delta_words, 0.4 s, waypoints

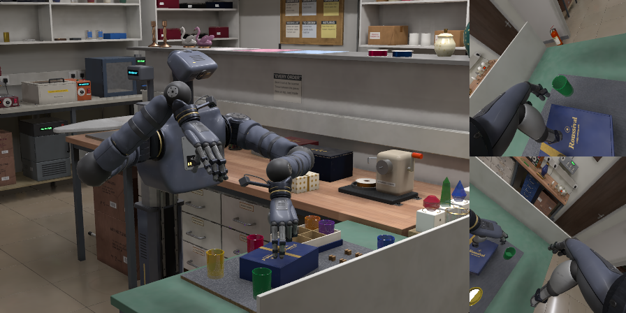R -72 381 1619, 0 100 0, 67 0 -74, 96, tips 15 -12 123, 21 106 124, 4 106 125, -13 107 122, -28 104 102. L 110 615 1690, -1 100 1, -4 -1 100, 77, tips 16 -1 124, 24 -93 126, 7 -93 126, -10 -40 66, -21 -40 59. Base. Camera 737, 0 21 98, 100 1 0

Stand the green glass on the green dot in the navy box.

R right 0 L left 47 down 11 near 82 tipnear 1 ccw 2 open 1t500500500i500500500m500500500r500500500l500500500 B500500500
